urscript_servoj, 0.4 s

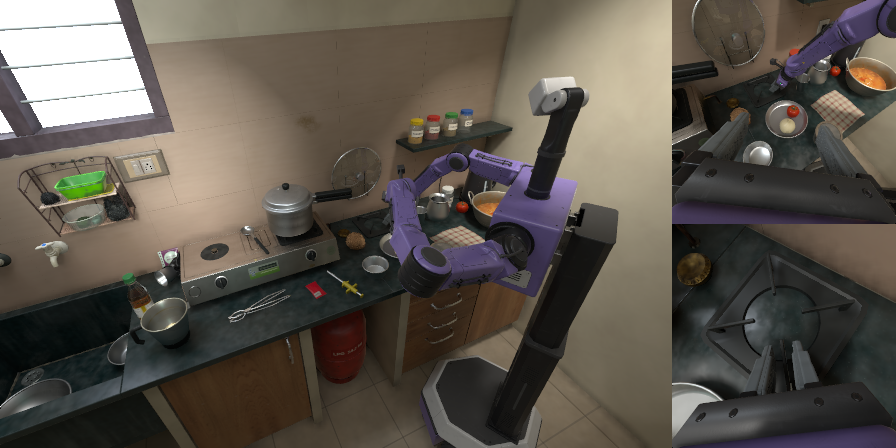R joints 105 -3 -10 70 87 -20 96, 685 -253 35, 52 15 -84, 27 -96 0, 26. L joints 133 67 63 129 106 44 -26, 452 82 386, 36 -72 -60, -92 -38 -10, 94. Torso joints 817. Base. Camera -5 1022 974, 53 -65 -55, -79 -61 -5
servoj([1.8369, -0.0497, -0.1795, 1.2170, 1.5205, -0.3573, 1.6817]) # right
rq_move(185) # right
servoj([2.3206, 1.1710, 1.1077, 2.2585, 1.8480, 0.7632, -0.4593]) # left
rq_move(0) # left
set_torso([0.817])
set_base([0.000, 0.000, 0.0000])

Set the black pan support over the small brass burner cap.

servoj([1.8111, -0.0522, -0.1824, 1.1833, 1.5126, -0.3546, 1.6972]) # right
servoj([2.3200, 1.1709, 1.1080, 2.2584, 1.8489, 0.7629, -0.4603]) # left
set_base([0.000, 0.000, 0.0004])
